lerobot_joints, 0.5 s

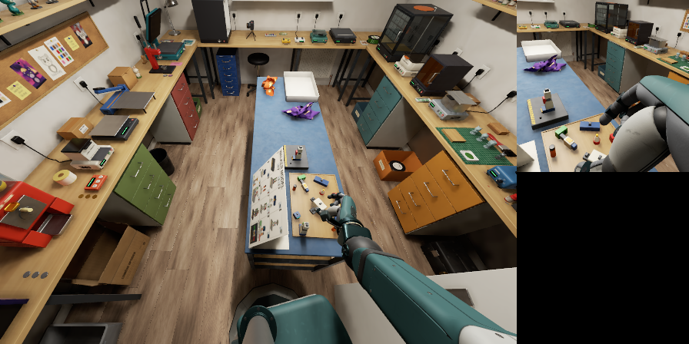R joints -64 3 143 -20 49, 232 437 1142, -23 57 -79, 89 46 7, 34, tips 15 13 124, 15 81 125, 6 43 74. Torso joints 743. Base. Head 77 55. Camera -43 243 1684, 13 56 -82, 98 -22 0
{"j1.pos": -64.3, "j2.pos": 3.3, "j3.pos": 142.9, "j4.pos": -20.3, "j5.pos": 48.8, "grip.pos": 35, "thumb_x.pos": 14.8, "thumb_y.pos": 12.9, "thumb_z.pos": 123.9, "index_x.pos": 15.3, "index_y.pos": 80.7, "index_z.pos": 124.9, "middle_x.pos": 5.7, "middle_y.pos": 43.3, "middle_z.pos": 74.2, "t1.pos": 743.1, "forward.pos": 0.0, "left.pos": 0.0, "turn_left.pos": 0.0, "pan.pos": 77.3, "tilt.pos": 55.0}

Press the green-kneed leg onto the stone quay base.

{"j1.pos": -64.3, "j2.pos": 3.3, "j3.pos": 142.9, "j4.pos": -20.4, "j5.pos": 48.8, "grip.pos": 36, "thumb_x.pos": 14.8, "thumb_y.pos": 12.6, "thumb_z.pos": 123.9, "index_x.pos": 15.3, "index_y.pos": 80.8, "index_z.pos": 124.9, "middle_x.pos": 5.7, "middle_y.pos": 43.3, "middle_z.pos": 73.6, "t1.pos": 743.1, "forward.pos": 64.5, "left.pos": 4.3, "turn_left.pos": 7.6, "pan.pos": 77.3, "tilt.pos": 55.0}
